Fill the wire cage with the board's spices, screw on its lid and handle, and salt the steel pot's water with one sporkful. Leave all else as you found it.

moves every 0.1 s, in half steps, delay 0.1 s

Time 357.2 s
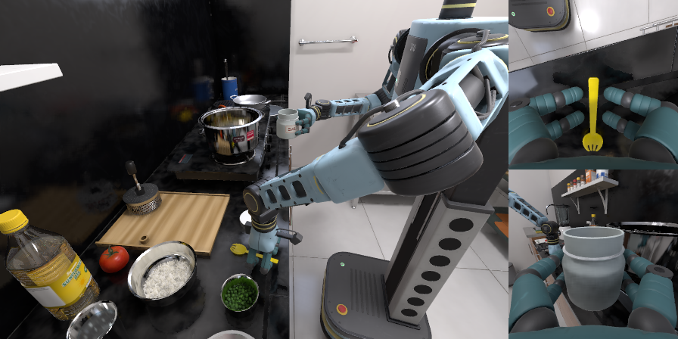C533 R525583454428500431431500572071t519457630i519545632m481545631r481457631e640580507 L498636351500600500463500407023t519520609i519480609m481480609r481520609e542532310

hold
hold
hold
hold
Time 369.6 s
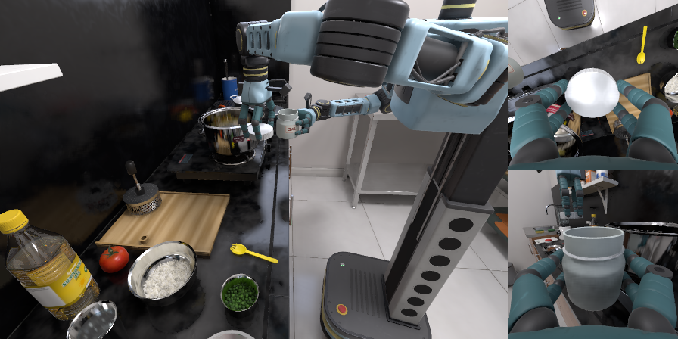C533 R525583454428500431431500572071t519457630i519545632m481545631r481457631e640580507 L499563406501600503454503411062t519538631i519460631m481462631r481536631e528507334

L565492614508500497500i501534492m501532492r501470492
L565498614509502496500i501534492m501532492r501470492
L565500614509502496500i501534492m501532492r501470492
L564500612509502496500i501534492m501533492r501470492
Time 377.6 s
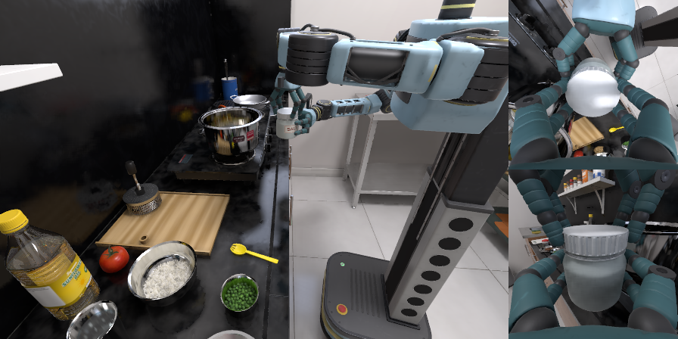C533 R525583454425500433433500575071t519458630i519546631m481546631r481458631e641580507 L524569453500600500575500434061t520537631i519460631m481464631r481534631e525517377

Li505543486m505539486r505462486
Li505543486m505539486r505462486
Li505543486m505539486r505462486
Li505543486m505539486r505462486
Li505543486m505539486r505462486
Li505543486m505539486r505462486
Li505543486m505539486r505462486
Li505543486m505539486r505462486
Li505543486m505539486r505462486
Li505543486m505539486r505462486
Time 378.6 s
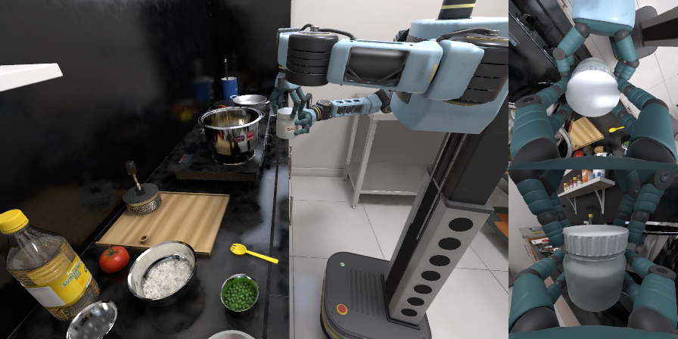C533 R525583454425500433433500575071t519458630i519546631m481546631r481458631e641580507 L524569453500600500575500434061t520537631i519460631m481464631r481534631e525517377

Li506543486m505539486r505462486
Li506543486m506539486r506462486
Li506543486m506539486r506462486
Li506543486m506539486r506462486
Li506543486m506539486r506462486
Li506543486m506539486r506462486
Li506543486m506539486r506462486
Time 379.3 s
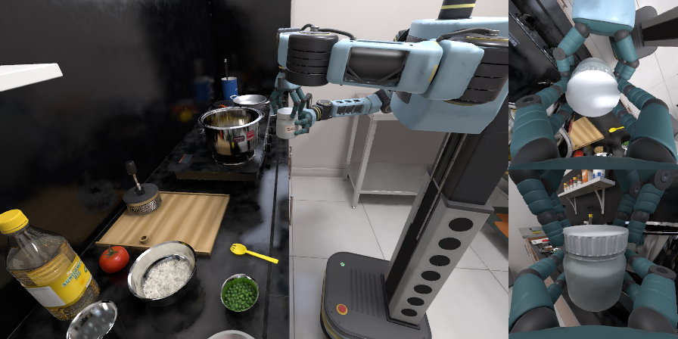C533 R525583454425500433433500575071t519458630i519546631m481546631r481458631e641580507 L524569453500600500575500434061t520537631i519460631m481464631r481534631e525517377

Li506543486m506539486r506462486
Li506543486m506539486r506462486
L502498499500494500500i506543486m506539486r506462486
Rt500525496i500459492m500458492r500537491 L502498499500488500500i506543486m506539486r506462486
Rt500519499i500467496m500466496r500529496 L502498496500488500500i506543486m506539486r506462486
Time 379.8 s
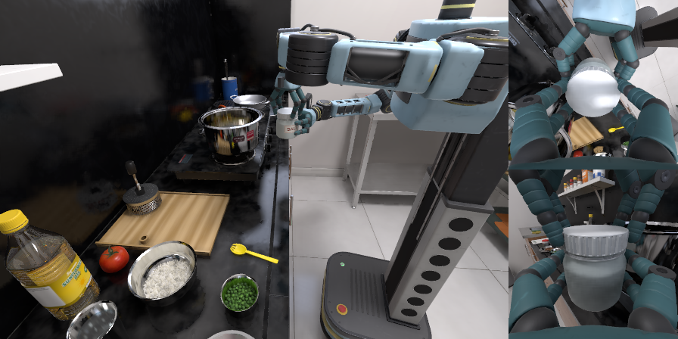C533 R525583454426500433433500574071t519458630i519546631m481546631r481458631e641580507 L524569453500600500576500435061t520537631i519460631m481464631r481534631e525517377

R500498497t500502502i500488502m500488502r500508501 Li507543486m507539486r506462486
Rt499487502i500507501m500507501r500489501 Li507543486m507539486r507462486
Rt499485501i500511500m500511500r500485500 L502498499i507543486m507539486r507462486
Rt499485499i500513499m500513499r500485499 L502498499i507543486m507539486r507462486
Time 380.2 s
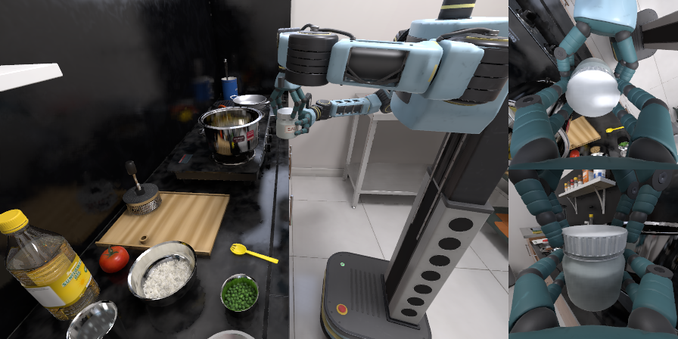C533 R525583454426500433433500574080t519452632i519548632m481548632r481453632e641580507 L524569453500600500578500437061t521537631i519460631m481464631r481534631e525517377

Rt500493499i500509499m500508499r500491499 Li507543486m507539486r507462486
Rt500499499i500503499m500503499r500497499 Li507543486m507539486r507462485
Li507543486m507539486r507462485
Ri500499500r500501500 Li507543486m507539486r507462486
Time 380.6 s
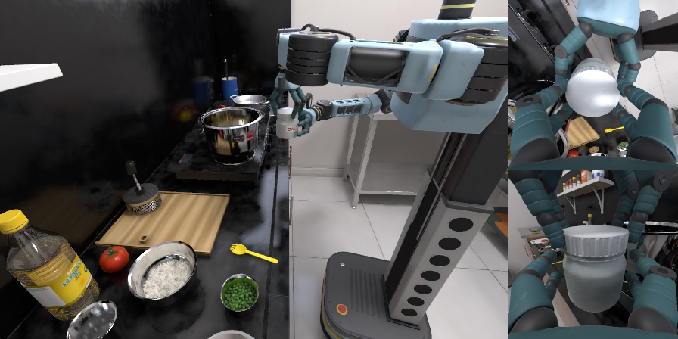C533 R525583454425500434434500575099t518442631i519558631m481558631r481442631e641580507 L524570453500600500579500438061t521537631i519460631m481464631r481534631e525517377

Li507543486m507539486r507462486
Li507543486m507539486r507462486
Li507543486m507539486r507462486
Li508543486m508539486r507462486
Li508543486m508539486r508462486
Li508543486m508539486r508462486
Li508543486m508539486r508462486
R502498496 Li508543486m508539486r508462486
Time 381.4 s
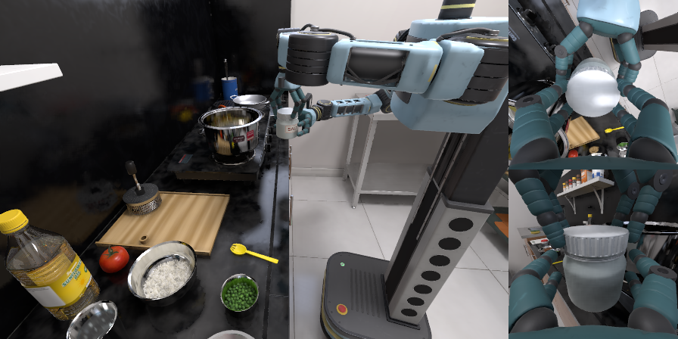C533 R525583454425500434434500575098t518443631i519557631m481558631r481443631e641580507 L524569453500600500579500438061t521537631i519460631m481464631r481534631e525517377

Li508543486m508539486r508462486
Li508543486m508539486r508462486
Li508543486m508539486r508462485
Li508543486m508539486r508462485
Li508543486m508539486r508462486
R508498504 Li508543486m508539486r508462486
R523498518500498500500 Li509543486m508539486r508462486
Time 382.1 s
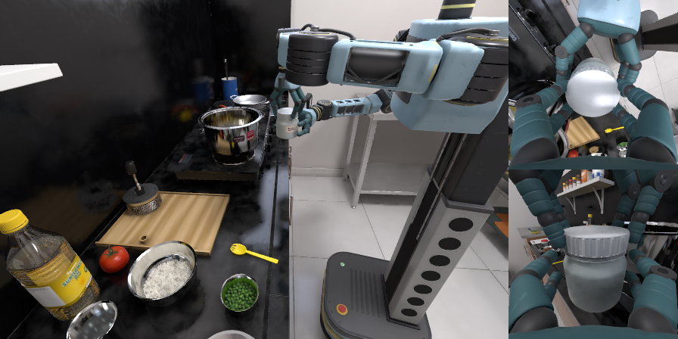C533 R525583454425500434434500575098t518443631i519557631m481558631r481443631e641580507 L524569453500600500579500438061t521537631i519460631m481464631r481534631e525517377

R542498533500496500500 Li509543486m509539486r508462485
R555500547 Li509543486m509539486r508462485
R562498553501496502500 L500496490501498502500i509543486m509539486r509462485
R566500558 L488498471501494502500i509543486m509539486r509462486
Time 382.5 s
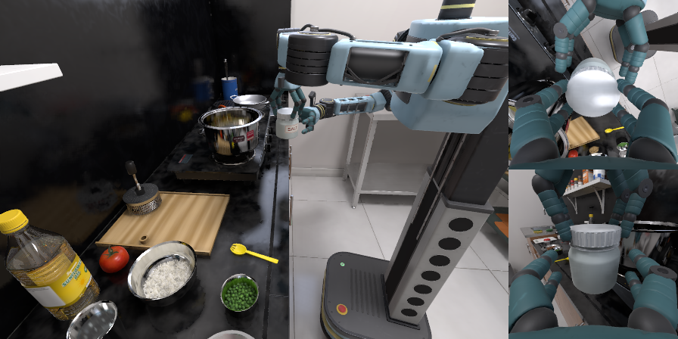C533 R531583460426501433433500574098t518443631i519557631m481558631r481443631e648578507 L524570453500600500579500438061t521537631i519460631m481464631r481534631e525517377

R563498555498496501500 L475500446500488500500i509543486m509539486r509462486
R556498545 L463502420500482500500i509543486m509539486r509462485
R541498532 L454502402500476500500i509543486m509539486r509462485
R523500518501498502500 L449504391500474500500i509543486m509539486r509462485
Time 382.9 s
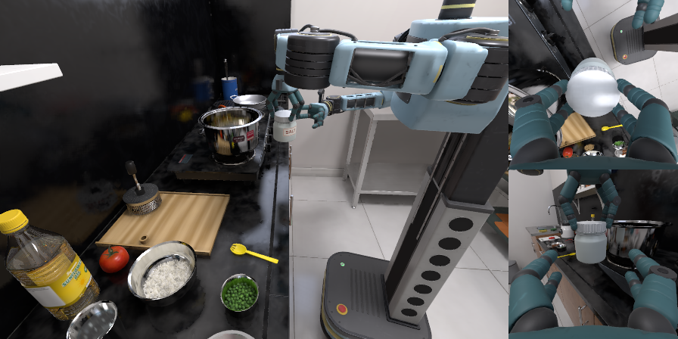C533 R542582471427500431431500573098t518443631i519557631m481558631r481443631e658573506 L520570446500600500582500443061t521537631i519460631m481464631r481534631e523518368

L448504389499472498500i509543486m509539486r509462485
R503500500 L446506388499472498500i509543486m509539486r509462486
L446506388499472498500i509543486m509539486r509462486
L446506388500474500500i509543486m509539486r509462485
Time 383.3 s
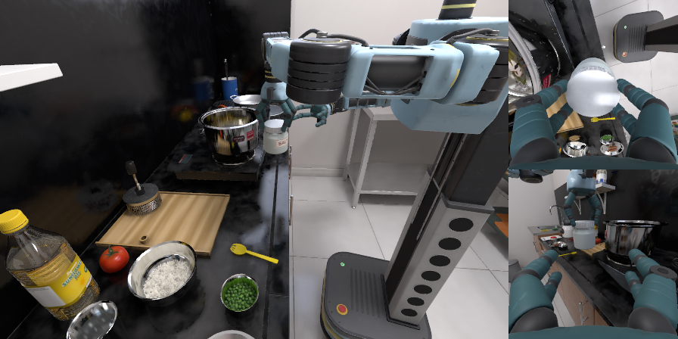C533 R545583473428500431431500572098t518443631i519557631m481558631r481443631e661572506 L510571426500600501591500459061t521537631i519460631m481464631r481534631e523519350

L448506389500474500500i509543486m509539486r509462485
L448506389498472501500i509543486m509539486r509462485e526500421
L449512391498472501500i509543486m509539486r509462485e527500430
L449528395498474501500i509543486m509539486r509462485
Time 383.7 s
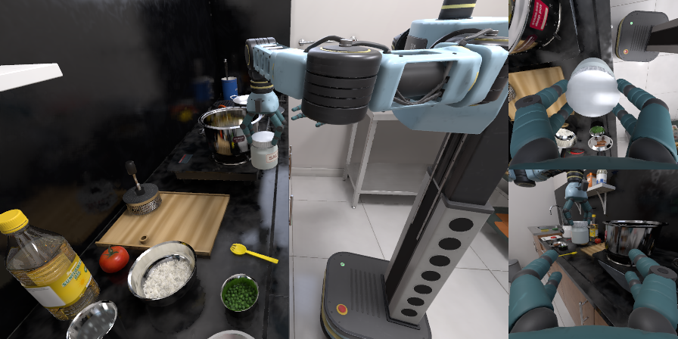C533 R545583473428500431431500572098t518443631i519557631m481558631r481443631e661572506 L500573405500600501597500475061t521537631i519460631m481464631r481534631e527520333

L456550408500478500500i509543486m509539486r509462485
L467578430497484500500i509543486m509539486r509462485
L478598454498488501500i509543486m509539486r509462485
L490612477498494501500i509543486m509539486r509462485
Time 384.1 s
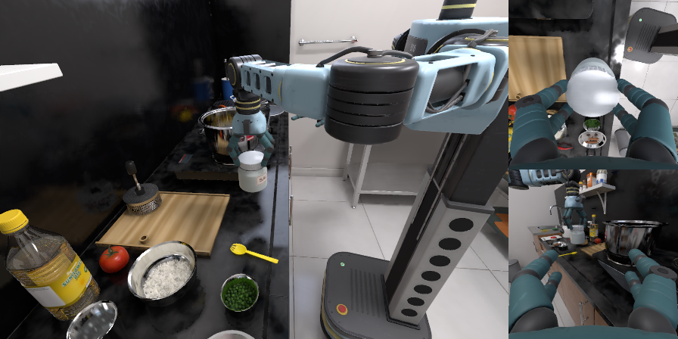C533 R545583473428500431431500572098t518443631i519557631m481558631r481443631e661572506 L491581388500600501599500489061t521537631i519460631m481464631r481534631e532523323

R503498500 L498610491i509543486m509539486r509462485
L503598500i509543486m509539486r509462485
L504576502i509543486m509539486r509462485
L504552502i509543486m509539486r509462485
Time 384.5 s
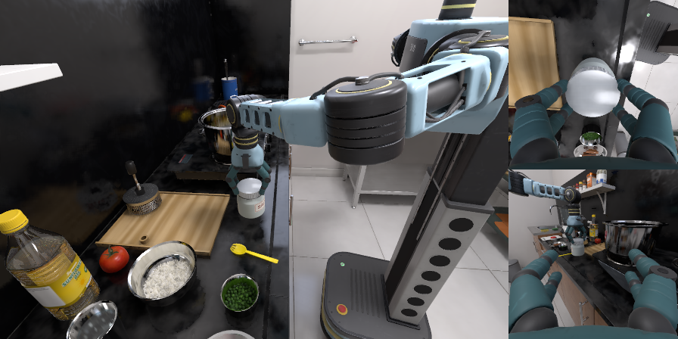C533 R545582473428500431431500572098t518443631i519557631m481558631r481443631e661572506 L490602385500600500600500492061t521537631i519460631m481464631r481534631e532530323

L504534502i509543486m509539486r509462485
L503522500i509543486m509539486r509462485
L503516500i509543486m509539486r509462485
L503508500i509543486m509539486r509462485
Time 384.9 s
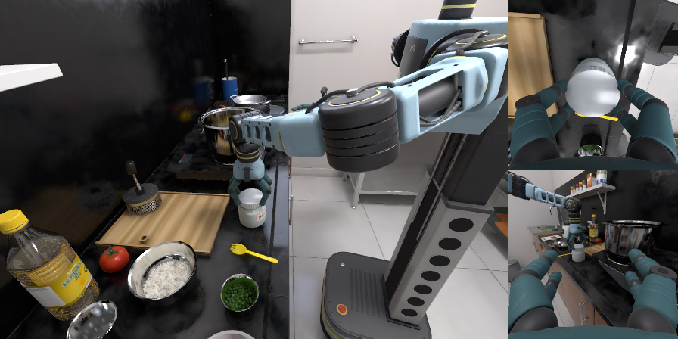C533 R545582473428500431431500572098t518443631i519557631m481558631r481443631e661572506 L490610385500600500600500492061t521537631i519460631m481464631r481534631e531533324

Li509543486m509539486r509462485
Li509543486m509539486r509462485
Li509543486m509539486r509462485
Li509543486m509539486r509462486
Li509543486m509539486r509462486
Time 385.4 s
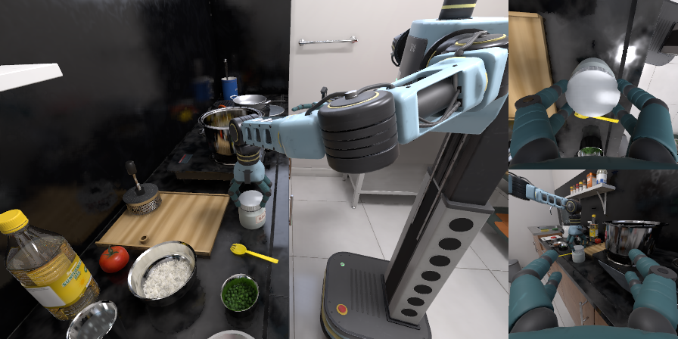C533 R545582473428500431431500572098t518443631i519557631m481558631r481443631e661572506 L490611385500600500600500492061t521537631i519460631m481464631r481534631e531534325

Li509543486m509539486r509462485
Li509543486m509539486r509462485
Li509543486m509539486r509462485
R503500500 Li510543486m509539486r509462485
Li510543486m509539486r509462485
Li510543486m510539486r509462485
R503500500 Li510543486m510539486r509462485
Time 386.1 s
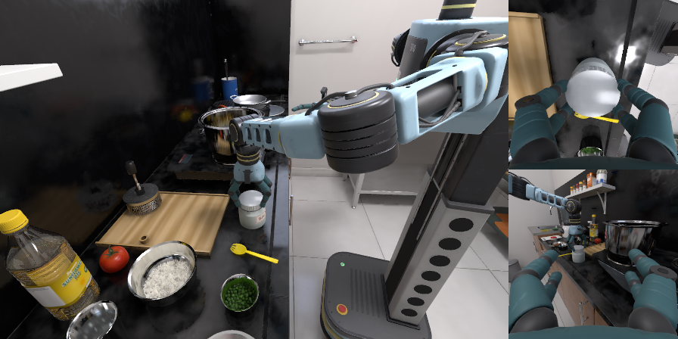C533 R545583473428500431431500572098t518443631i519557631m481558631r481443631e661572506 L490611385500600500600500492061t521537631i519460631m481464631r481534631e531534325

Li510543486m510539486r509462485
Li510543486m510539486r509462485
L502500499500498500500t497475494i508539489m508535489r508466488
Lt499490499i503516498m503515498r503485497
Lt500501500i500499500m500499500r500501500
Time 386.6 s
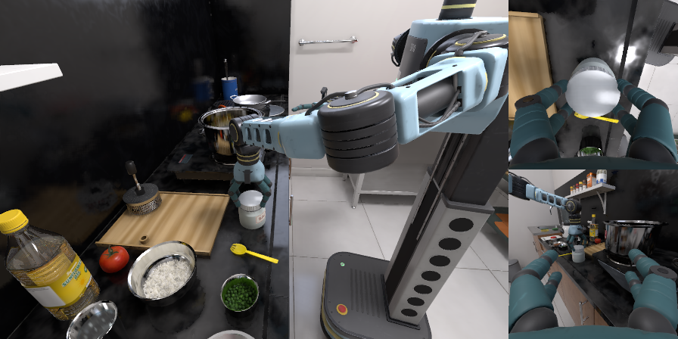C533 R545583473428500431431500572098t518443631i519557631m481558631r481443631e661572505 L490611385500600500600500492061t520537631i519460631m481464631r481534631e531534325

Lt500503500i500497500m500497500r500503500
Lt499505500i500496500m500496500r500505500
L503484500t499513500i500487500m500486500r500517500
L502466499t498513500i500486500m500484500r500518500
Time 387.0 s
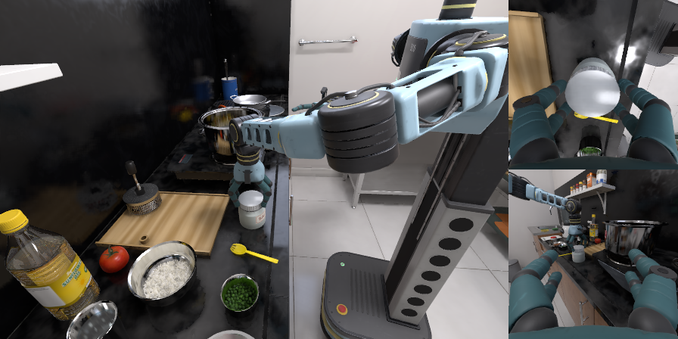C533 R545583473428500431431500572098t518443631i519557631m481558631r481443631e661572505 L490611385500600500600500492069t521542631i519456631m481460631r481538631e531534325

L506438498t498508500i500492500m500489500r500512500e503472488
L510420497t499502500i500500499m500497500r500504500
L520406497i500503500r500499500
L530402497t500499500
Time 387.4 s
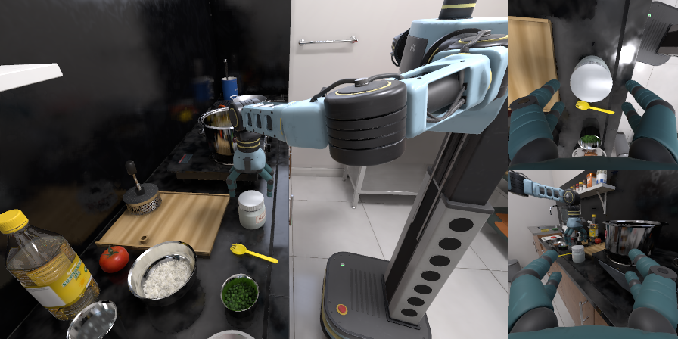C533 R545583473428500431431500572098t518443631i519557631m481558631r481443631e661572505 L491600385499600500600501493088t519552631i519447631m481448631r481552631e532530323

L535402496
L536408495
L530424497
L523444498
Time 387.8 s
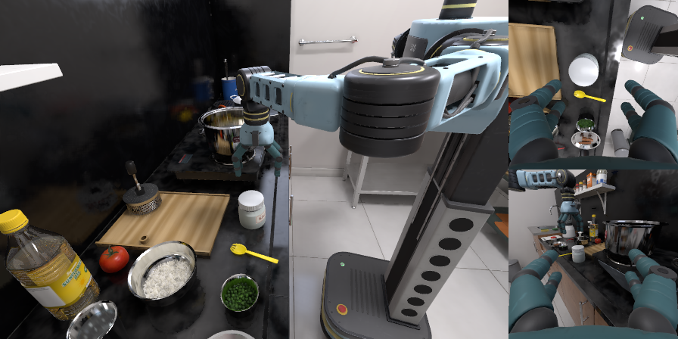C533 R545583473428500431431500572098t518443631i519557631m481558631r481443631e661572505 L497583385499600500600501493086t519551631i519449631m481449631r481551631e535524318

L514466499
hold
hold
hold
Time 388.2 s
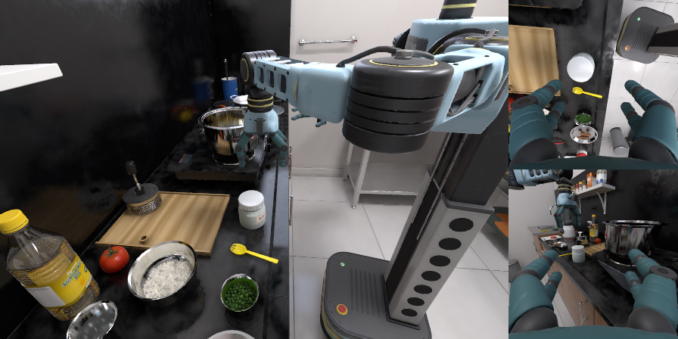C533 R545583473428500431431500572098t518443631i519557631m481558631r481443631e661572505 L499577385500600500600500493086t519551631i519449631m481449631r481551631e536522317

hold
hold
hold
hold
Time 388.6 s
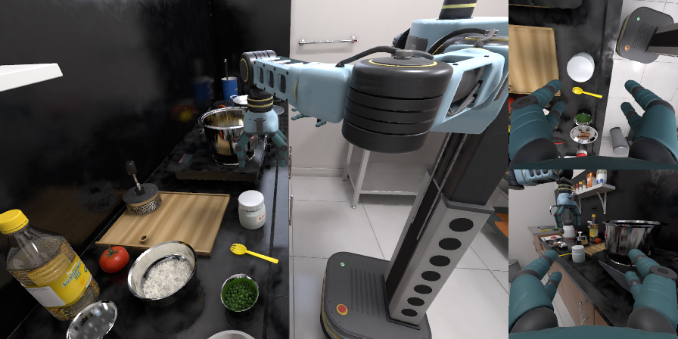C533 R545583473428500431431500572098t518443631i519557631m481558631r481443631e661572505 L499577385500600500600500493086t519551631i519449631m481449631r481551631e535522317

hold
hold
hold
hold
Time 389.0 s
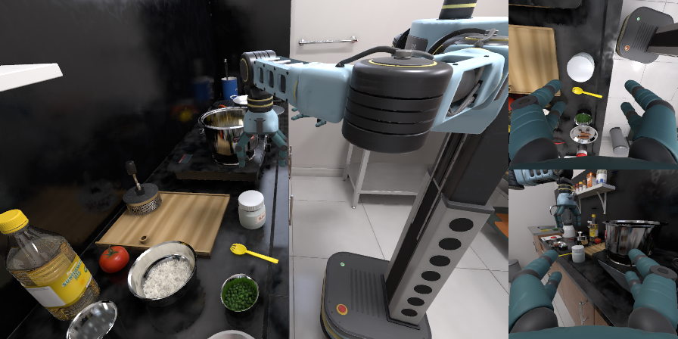C533 R545583473428500431431500572098t518443631i519557631m481558631r481443631e661572505 L499577385500600500600500493086t519551631i519449631m481449631r481551631e535522317

done
